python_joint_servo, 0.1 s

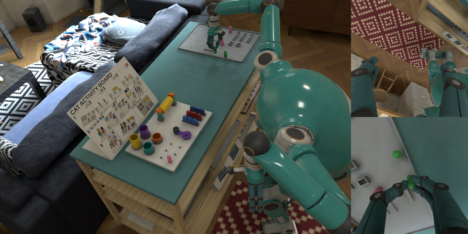R joints 99 131 -86 91 113 -80 -59, 322 -649 864, 0 1 -100, 76 65 1, 4, tips 0 -10 144, 12 11 146, -12 12 146. L joints 135 132 -60 135 -47 114 -47, 241 378 1007, 0 0 -100, 0 -100 0, 126, tips 0 75 145, 12 -74 147, -12 -74 147. Torso joints 328. Base. Camera 342 900 1923, 13 -68 -72, -99 -4 -14
right.servo_j([1.736, 2.283, -1.500, 1.580, 1.981, -1.390, -1.033])
right.gripper.move(0.004)
right.move_thumb(0.000, -0.010, 0.144)
right.move_index(0.012, 0.011, 0.146)
right.move_middle(-0.012, 0.012, 0.146)
left.servo_j([2.359, 2.301, -1.056, 2.364, -0.829, 1.992, -0.814])
left.gripper.move(0.126)
left.move_thumb(0.000, 0.075, 0.145)
left.move_index(0.012, -0.074, 0.147)
left.move_middle(-0.012, -0.074, 0.147)
torso.move(0.328)
base.move(0.000, 0.000, 0.000)

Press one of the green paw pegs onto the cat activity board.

right.servo_j([1.777, 2.288, -1.423, 1.597, 1.960, -1.492, -0.980])
right.gripper.move(0.000)
right.move_thumb(0.000, 0.010, 0.133)
right.move_index(0.012, -0.005, 0.138)
right.move_middle(-0.012, -0.005, 0.138)
